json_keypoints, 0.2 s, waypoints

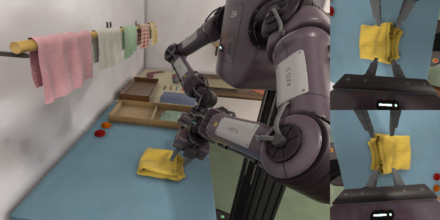R 239 -34 81, 41 15 -90, 91 -16 38, 39. L 259 74 81, 33 -29 -90, -91 17 -38, 40. Base. Camera 362 688 547, -6 -91 -40, -100 4 6
{"right": {"points": [190.4, -52.4, 188.8, 212.4, -29.0, 69.4, 266.3, -38.6, 92.3]}, "left": {"points": [220.2, 109.2, 188.9, 232.4, 78.8, 69.7, 286.5, 69.0, 92.6]}, "base": [0.0, 0.0, 0.000]}

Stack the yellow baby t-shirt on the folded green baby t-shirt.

{"right": {"points": [249.6, -65.6, 197.3, 256.1, -39.1, 76.8, 312.1, -49.0, 92.0]}, "left": {"points": [278.3, 96.5, 197.2, 274.4, 69.7, 76.5, 331.1, 59.4, 91.7]}, "base": [0.0, 0.0, 0.001]}
